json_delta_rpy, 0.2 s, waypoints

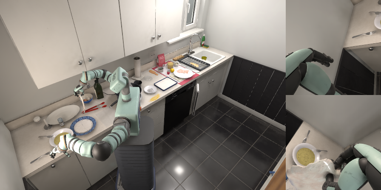R 415 -137 422, 0 0 -100, 94 33 0, 0, tips 14 26 91, 17 38 89, 6 38 53. L 398 363 331, 0 0 -100, -100 0 0, 81, tips 13 10 103, 18 -89 104, 3 -89 105. Base. Camera -185 974 1322, 5 -78 -62, -100 -3 -3

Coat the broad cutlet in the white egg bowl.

{"right": {"position": {"x": -0.6, "y": -0.8, "z": 0.4}, "rotation": {"roll": 0.1, "pitch": 0.0, "yaw": 0.0}, "thumb": {"thumb_x": 2.0, "thumb_y": 13.6, "thumb_z": -7.2}, "index": {"index_x": 2.4, "index_y": -9.6, "index_z": -6.4}, "middle": {"middle_x": 0.0, "middle_y": 0.0, "middle_z": -0.1}}, "left": {"position": {"x": -0.6, "y": -0.8, "z": 0.5}, "rotation": {"roll": 0.1, "pitch": 0.0, "yaw": 0.0}}, "base": {"forward": 28.8, "left": 25.1, "turn_left": 0.0}}
